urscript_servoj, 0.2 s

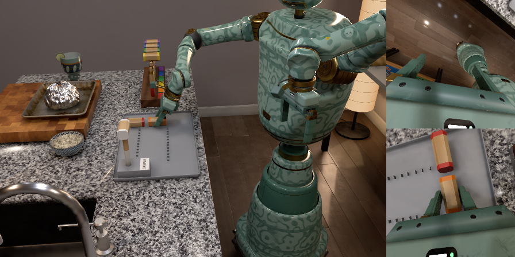R joints 80 38 -96 101 71 -89 115, 546 -200 27, 48 -14 -87, -27 -96 0, 42. L joints 18 135 -13 127 153 -82 41, 297 402 273, 0 0 -100, 0 -100 0, 110. Torso joints 385. Base. Camera 869 1189 837, -28 -81 -52, -94 34 -2
servoj([1.3876, 0.6690, -1.6733, 1.7653, 1.2319, -1.5561, 2.0017]) # right
rq_move(159) # right
servoj([0.3182, 2.3610, -0.2344, 2.2133, 2.6675, -1.4238, 0.7226]) # left
rq_move(0) # left
set_torso([0.385])
set_base([0.000, 0.000, 0.0000])

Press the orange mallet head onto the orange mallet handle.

servoj([1.3777, 0.6680, -1.6752, 1.7609, 1.2177, -1.5469, 2.0009]) # right
set_base([0.000, 0.000, 0.0001])
